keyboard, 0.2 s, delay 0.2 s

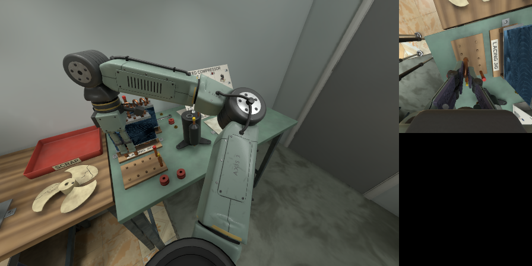R -246 322 324, 0 100 -1, -32 1 95, 9. Base. Head -9 39. Camera 483, 0 63 78, 100 0 0

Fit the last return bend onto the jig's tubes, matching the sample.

> a11 r23 w39 e8 x1
